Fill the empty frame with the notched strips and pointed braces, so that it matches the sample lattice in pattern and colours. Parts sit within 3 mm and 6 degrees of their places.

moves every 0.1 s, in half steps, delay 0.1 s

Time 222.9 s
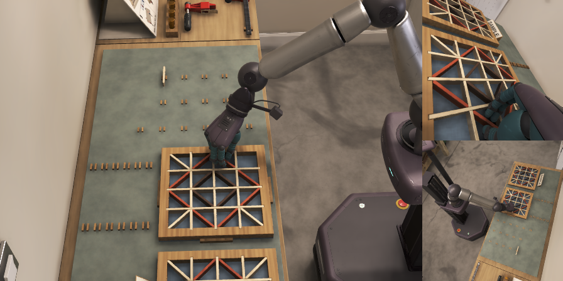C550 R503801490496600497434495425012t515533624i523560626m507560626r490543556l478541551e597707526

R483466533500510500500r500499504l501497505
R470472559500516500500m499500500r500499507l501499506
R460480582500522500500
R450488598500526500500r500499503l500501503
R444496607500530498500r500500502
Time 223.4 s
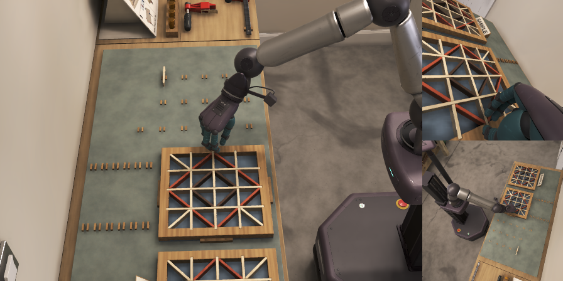C550 R497795501496600497426495433013t515533624i524560626m506561626r490541564l478539558e597707527

R442498611500530500500
R441500613500530500500r500500501
R441498613500530500500l501499501
R442498611500532500500
R442498611500532500500
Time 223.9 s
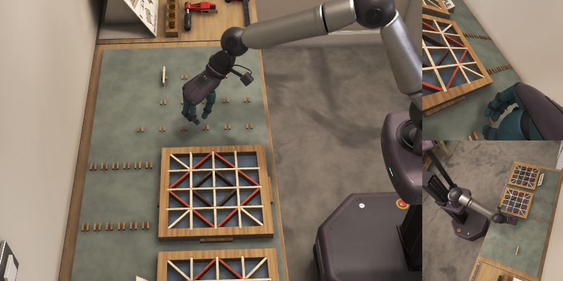C550 R484794525496600498413496451013t515533624i524560626m506561626r490541566l478539560e589714532

R444498611502532500500
R444498611502530500500
R442498611502530500500
R442500611500532500500
R442500611500532500500
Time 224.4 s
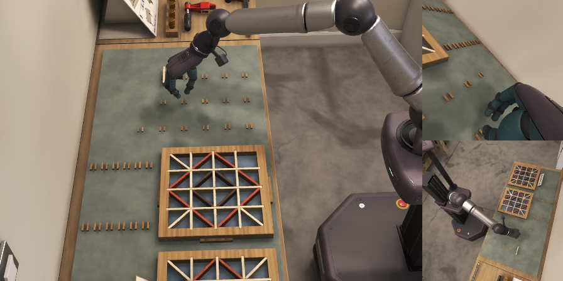C550 R471794550497600499404496474013t515533624i524560626m506561626r490540566l479539560e579724537

R445500605500530500500
R449502596502526502500
R460506578502522502500
R470506557502516502500
R483504533500510500500
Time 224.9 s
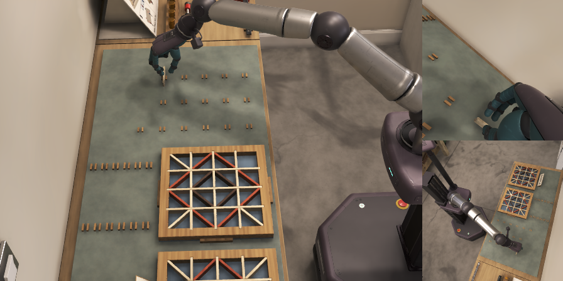C550 R459795572496600500400496494013t515533624i524560626m506561626r490540566l479539560e569742542

hold
hold
hold
hold
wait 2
R503496494
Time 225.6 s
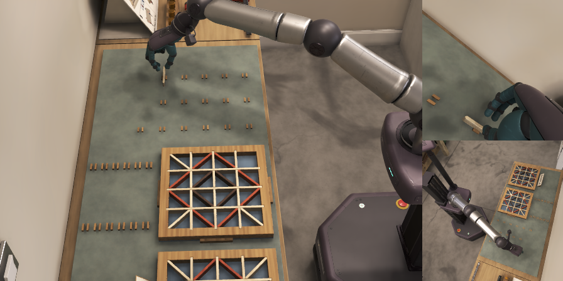C550 R458796575497600500400497497013t515533624i524560626m506561626r490540566l479539560e568745543

hold
hold
hold
hold
R502512500
R504526501
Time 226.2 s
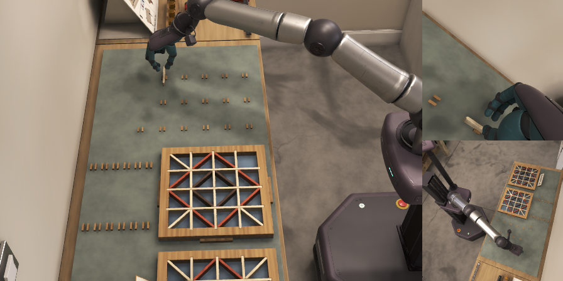C550 R458796574496600500400496497013t515533624i524560626m506561626r490540566l479539560e568744543

R504538501
R502536500
R502530500
R502522500t500504500i500494500m500494500
R502514498
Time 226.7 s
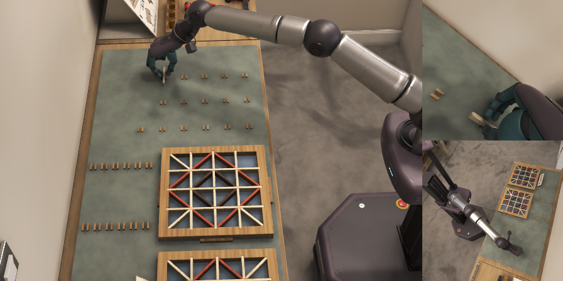C550 R458804575497600500400497497011t515534624i524559626m506560626r490540566l479539560e568745543

R502506498t500504500i500494499m500494499
R502502498t500504500i500494499m500494499
Rt500503499i500498499m500498499
Rt501510496i499496498m500497498r500500498l500501498
Rt502517493i498494497m500494496r500500497l501500497
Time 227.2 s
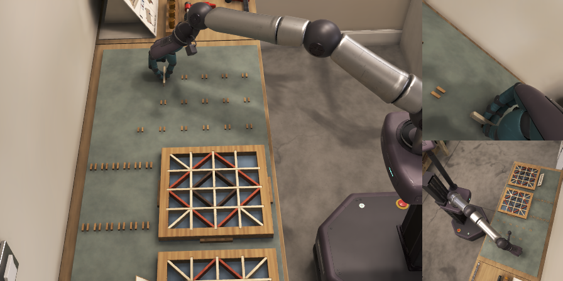C550 R458804575497600500400497497003t515537624i524554625m506555625r490540566l479539559e568745543

R502492498i498492497
R502484498r500500497l501501497
R502470498m499493497r500500497l501500497
R505462497502502500500
R515456485502506500500r500500497l500500498
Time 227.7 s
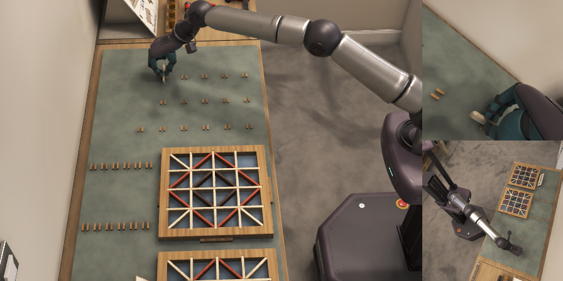C550 R458801574497600500400497497001t515538624i524554625m507555625r490540561l479539555e568744543

R527458465502510500500
R545466437502516500500r500501497l500500498
R559478418502520498500e549392416
R572490402504526499500r500501498l500501498
R578496393504528499500
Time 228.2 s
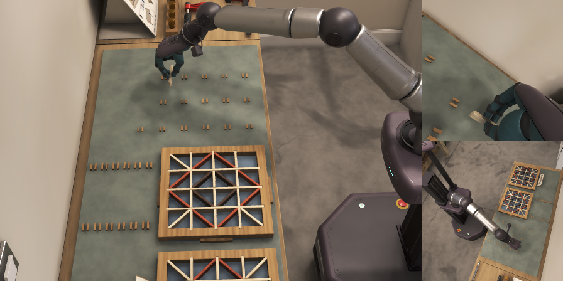C550 R467795561497600502401497510001t515538624i524554625m507555625r490541558l479540552e577724529

R583500390504530499500
R583500390502530498500r500501499l500501499
R583500390502530498500
R583500390505530497500
R583498390505530497500r499501499
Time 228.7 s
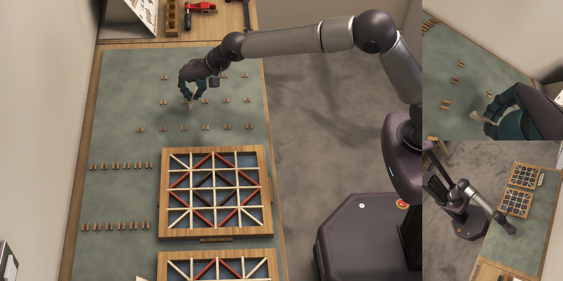C550 R485795537498600505405496532001t515538624i524554625m507555625r490542556l478541551e591710503

R581498389505530497500
R581498389505530497500
R581500389505530497500
R581500389505530497500
R580500391505530497500
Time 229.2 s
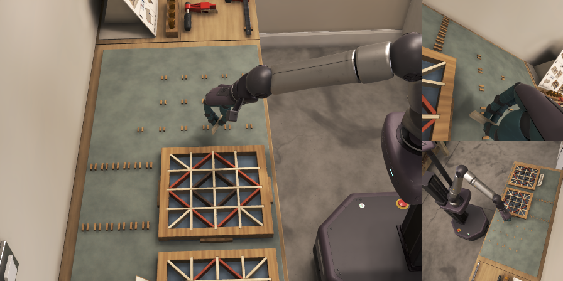C550 R503795512500600508415496553001t515538624i524554625m507555625r489543556l478541551e606708478

R578504395505530497500
R572508404505528497500e560526420
R558512422504522499500e548526434
R544514441502516498500e532524451
R525512466
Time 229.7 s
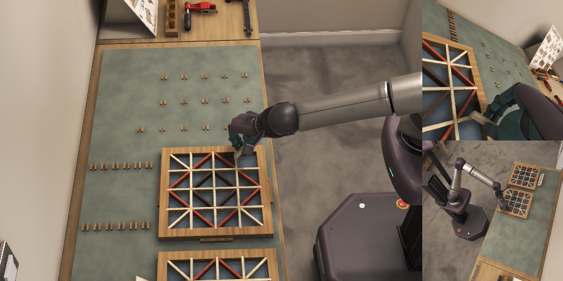C550 R517796492503599511427495568001t515538624i524554625m507555625r489543556l478541551e619712462

R513506486500504498500
hold
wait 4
R501500504
hold
hold
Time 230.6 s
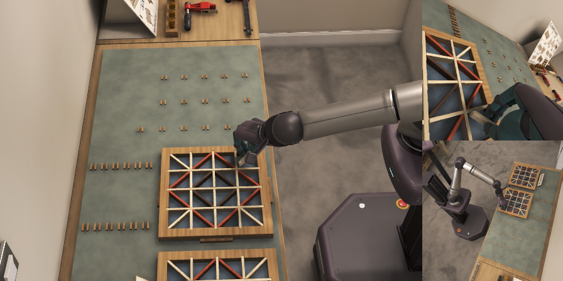C550 R518797490504599511428495569001t515538624i524554625m507555625r489543556l478541551e620713461

hold
hold
R500502502502502502500
R500506502503506505500
R500510502
R500510500
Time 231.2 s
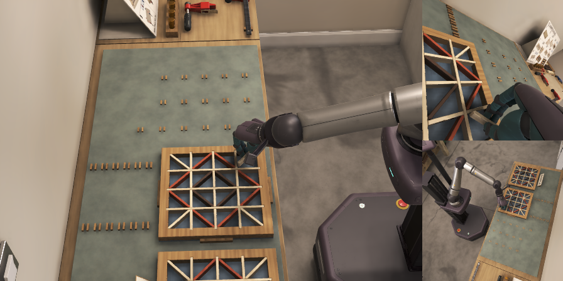C550 R518799490503599512429493571001t515538624i524554625m507555625r489543556l478541551e620714459

R498508500497500504500
R498504498493500507500
R500502498490500510500
R504500499490500510500t503515495m499492496
R504500501490500508500
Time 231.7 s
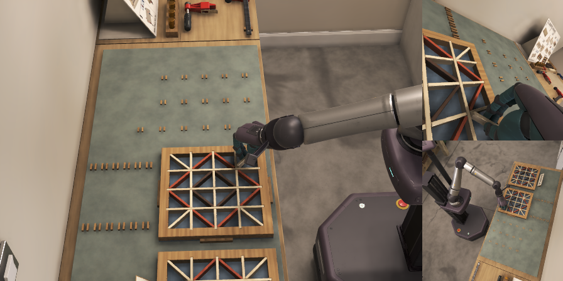C550 R517800490498600508430493571001t515538624i524554625m507555625r489543556l478541551e620714459

R504500501493500507500
R504504503
R501508504
R501510504
R503512505
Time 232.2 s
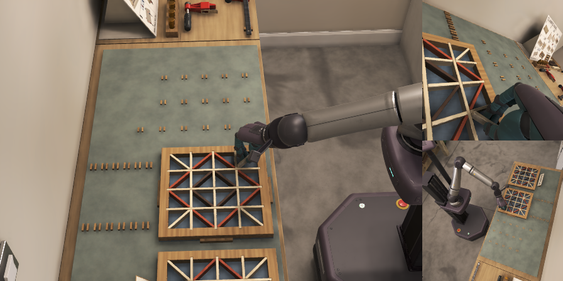C550 R518801490495600504430493571001t515538624i524554625m507554625r489543556l478541551e621713460

R503514505
R503512505
hold
hold
hold
Rt502508498i499496499m499496499
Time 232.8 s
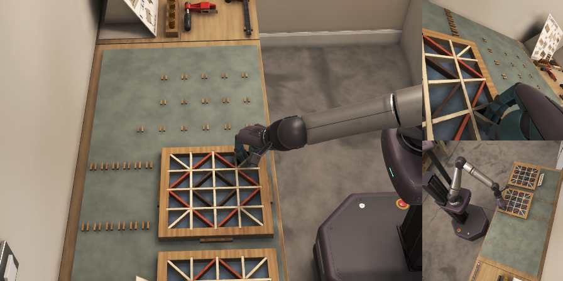C550 R518803490495600504430493571001t515538624i524554625m506554625r489543556l478541551e620714459

Rt499500500i500499500m500499500
Rt500498500i500502500m500502500
R502498502t500496500i500504500m500504500
R502494502
R502486502i500503500m500504500
R502476502t500500499
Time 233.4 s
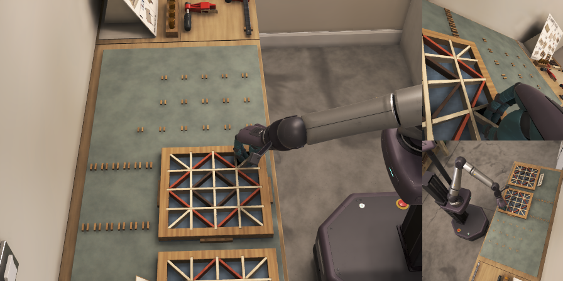C550 R518803490495600505430493571010t515534624i524558625m506558625r489543556l478541551e621714459

R504460501500498500500t500496500i500506500m500506500r500498503l500499501
R510426502500492500500t500491500i500511500m500511500r500498506l501498505
R522394502498484498500t500491501r500499505l501499504
R536380503497474495500r500500503l501499506
R550386504497464493500t500497500r500500502
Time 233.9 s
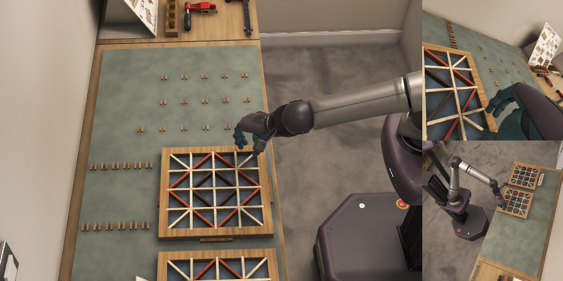C550 R521786490496600503424494565029t515525624i524569625m506570625r490541561l478540555e629705470

R558404503497458493500i500501500r500500502l500499504
R558422505497456493500r500500502l500500502
R548444505497462495500r500500502
R536464505497472495500r500500502
R520482502498484498500
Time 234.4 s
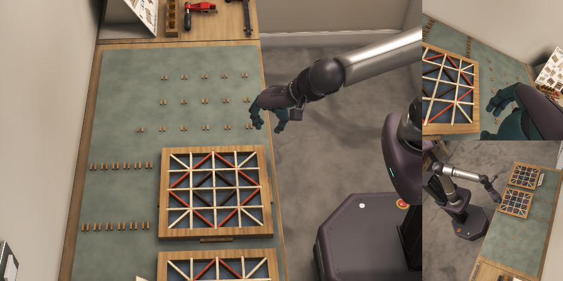C550 R532769490499600501409499540031t515524624i524570625m506570625r490541564l478539559e642694503

Rr500500502
hold
R502498500
hold
hold
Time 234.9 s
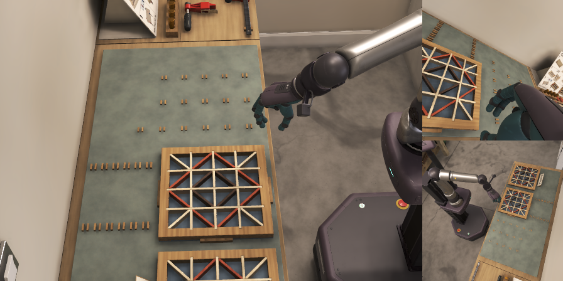C550 R533769490499600500407499538031t515524624i524570625m506570625r490541566l478539559e640694512

hold
hold
hold
hold
hold
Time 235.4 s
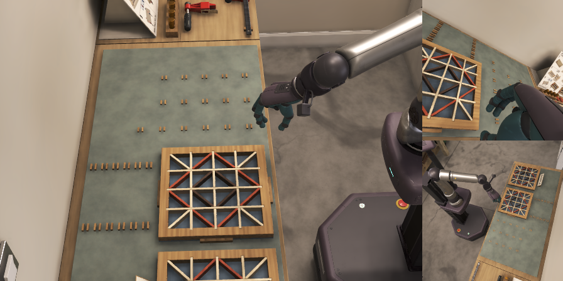C550 R533768490500600500407499538031t515524624i524570625m506570625r490541566l478539559e640694512

hold
hold
hold
hold
hold
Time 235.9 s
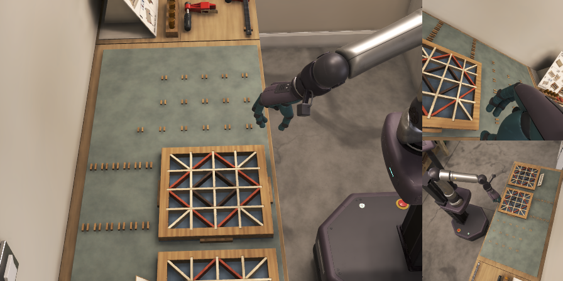C550 R533768490500600500407499538031t515524624i524570625m506570625r490541566l478539559e640694512

done
